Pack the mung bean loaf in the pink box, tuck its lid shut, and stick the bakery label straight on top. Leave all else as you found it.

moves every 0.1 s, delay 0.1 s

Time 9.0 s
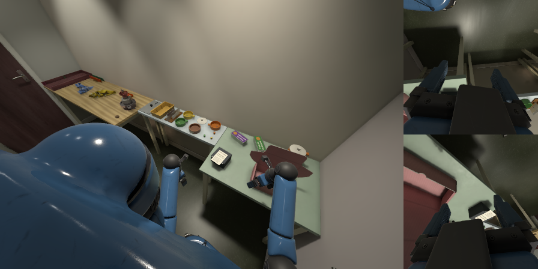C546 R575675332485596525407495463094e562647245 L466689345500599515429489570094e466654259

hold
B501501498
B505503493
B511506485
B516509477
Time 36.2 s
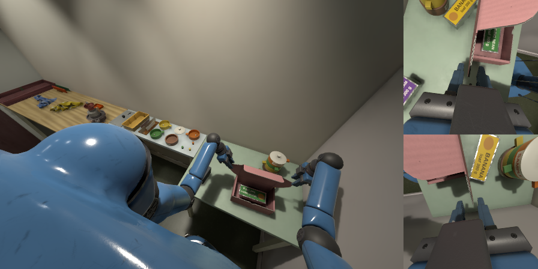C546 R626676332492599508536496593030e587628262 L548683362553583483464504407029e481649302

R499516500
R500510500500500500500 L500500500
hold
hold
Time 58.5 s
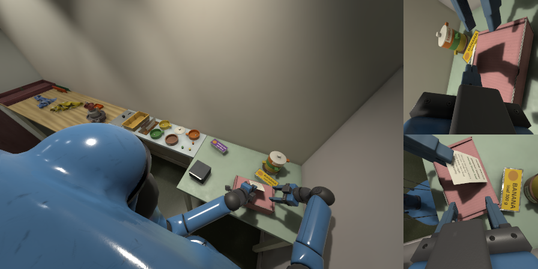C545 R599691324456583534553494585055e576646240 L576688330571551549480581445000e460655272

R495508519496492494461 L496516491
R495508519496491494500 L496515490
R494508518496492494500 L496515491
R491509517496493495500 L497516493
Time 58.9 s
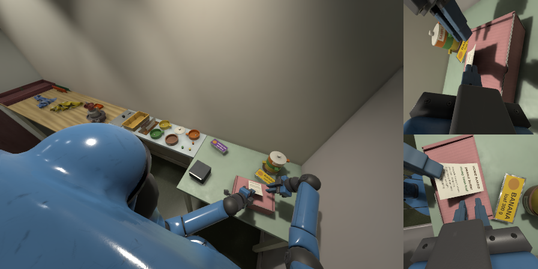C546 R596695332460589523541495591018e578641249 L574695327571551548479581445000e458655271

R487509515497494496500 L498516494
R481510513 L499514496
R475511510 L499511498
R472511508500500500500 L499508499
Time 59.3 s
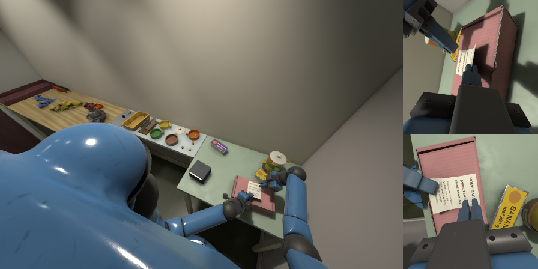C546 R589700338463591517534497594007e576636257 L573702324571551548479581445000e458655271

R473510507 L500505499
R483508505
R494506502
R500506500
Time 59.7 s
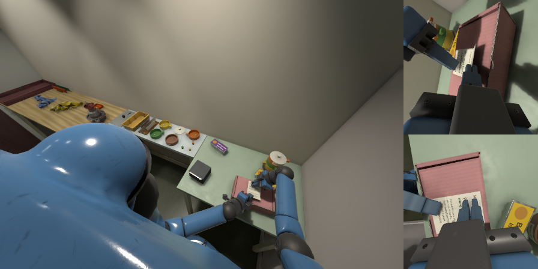C546 R580704341463591516534497594007e572637258 L574704324571551548480581445000e458655271

R501506499
R501504499
hold
hold
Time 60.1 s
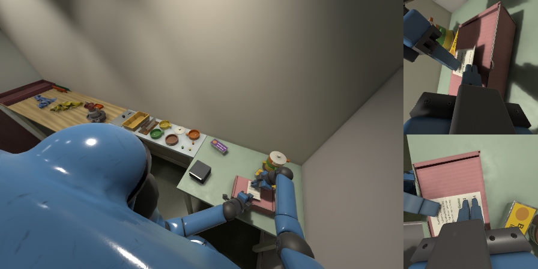C545 R580705341462591517534497594007e572637259 L574704325571551548479581445000e458655271

L500500500
hold
hold
hold
L500500500500500500510
L500500500500500500509
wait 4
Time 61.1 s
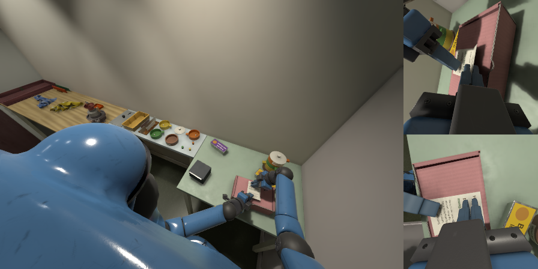C545 R580705341462591517534497594007e572637259 L574704325571551548480581445008e459655271

L500500499
L498497496
L496493492
L496489488
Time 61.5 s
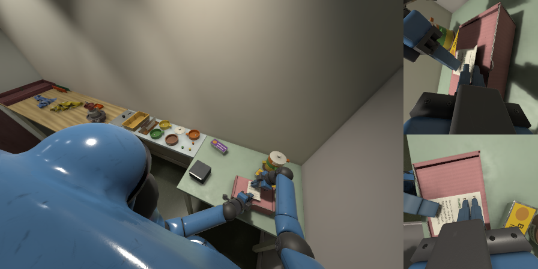C545 R580705341462591517534497594007e572637259 L573703324571551548479581445008e458655271

R500501499 L494486485
R500496497 L490484482
R497493492 L485483481
R493495481 L478483481
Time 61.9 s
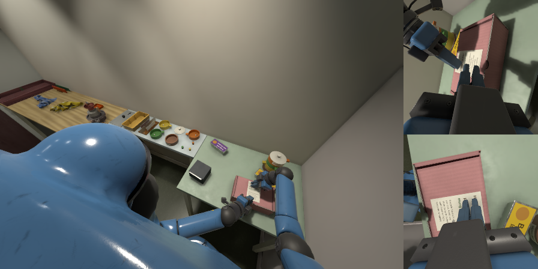C546 R580705340462591517534497594007e572637258 L570697317571551548479581445008e451654270

R491501475 L476484483
R493507483 L481488488
R497509493 L490494493
R500506499 L497499498
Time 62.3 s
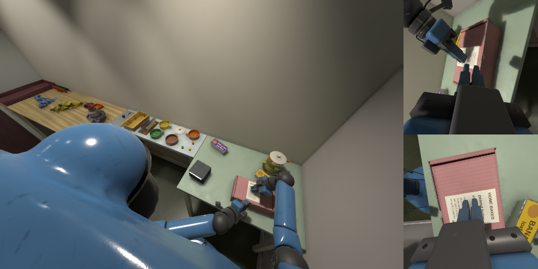C545 R578705333463591517534497594007e569643250 L561691310571551548479581445008e441652270

R501501500
R501496499
R498492493
R493494481
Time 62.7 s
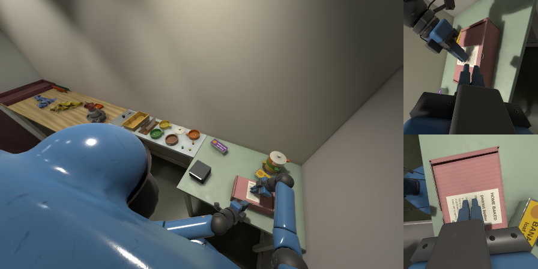C546 R577705332462591517534497594007e568644249 L560691309571551548479581445008e439651270

R491501476 L499499499
R493507483
R497509493
R500507499
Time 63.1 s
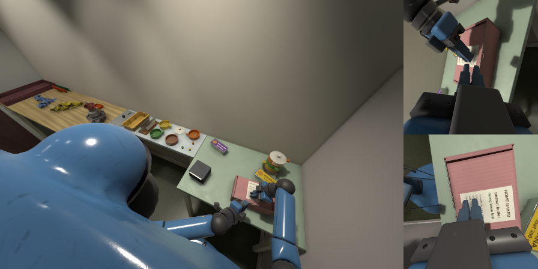C545 R574705325463591517534497594007e565648242 L560690310571551548479581445008e440651270

hold
hold
hold
hold
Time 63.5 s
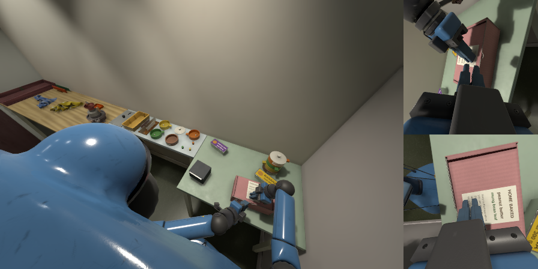C545 R574706324462591517534497594007e565648241 L560690310571551548479581445008e440651270

hold
L501500501
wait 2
R500498500500500499540 L501500501500500500540
R501491500500500499540 L501500501500500500540
R502480499501500500540 L501500500500500500540
R505472496503500499540 L500500500500500500540
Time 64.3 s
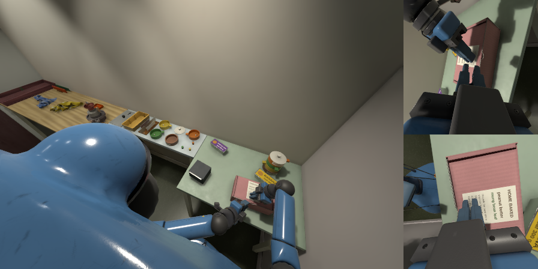C546 R574704324463591517534497594007e565648240 L560690310571551548479581445018e439651270

R510469489507500498540 L499500499500500500538
R515469483511500497540
R517471481513500497527
R516474483512500497500
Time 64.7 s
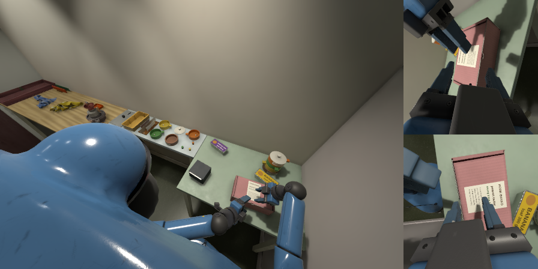C546 R579691319466590526534486593047e564651233 L560691309571551548480581445070e440651270

R512482488509500498500
R507489493506500499500
R503495498 L500500501
R501499500
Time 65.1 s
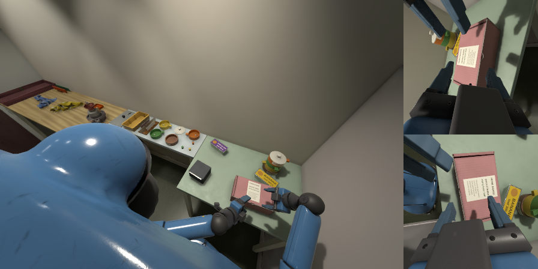C545 R584683314469587539534472590070e562653226 L560690310571551548479581445070e439651270

hold
hold
hold
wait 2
L499499499
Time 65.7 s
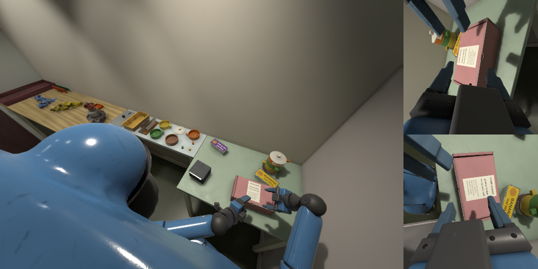C546 R584682314469587539534471590070e562653225 L560690310571551548479581445070e439651270

hold
hold
L500500500
hold
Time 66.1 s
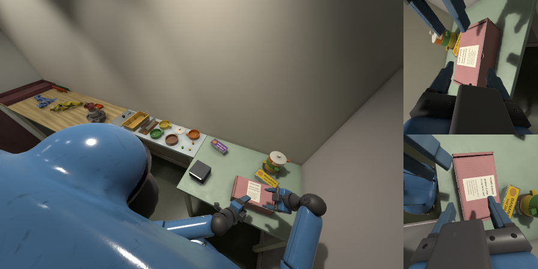C546 R584682314469587539534471590070e562653225 L560690309571551548479581445070e439651270

hold
hold
hold
hold
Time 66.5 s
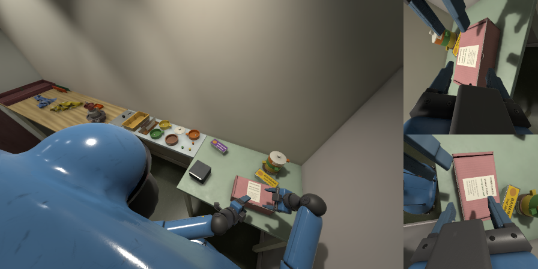C546 R584682314469587539534471590070e562653225 L560690309571551548479581445070e439651270

hold
hold
hold
hold
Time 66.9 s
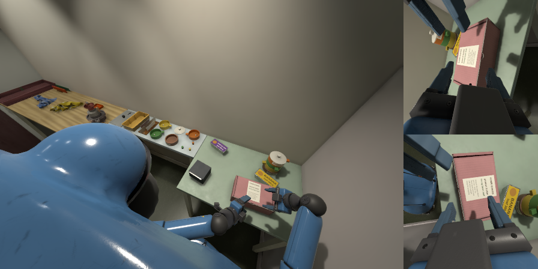C546 R584682314469587539534471590070e562653225 L560690309571551548479581445070e439651270

done
